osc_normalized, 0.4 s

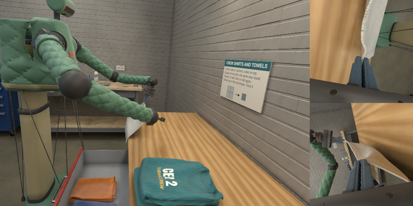R 705 -217 969, 4 95 -31, 2 -31 -95, 2. L 712 197 973, -38 -17 -91, -92 1 38, 3. Base. Camera 542 -1461 1387, 16 96 -24, 99 -14 7

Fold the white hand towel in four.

[0.326, 0.000, -0.170, 0.009, 0.012, 0.017, 1.00, 0.323, -0.001, -0.171, -0.002, 0.111, 0.000, 0.97, 0.000, 0.000, 0.000]
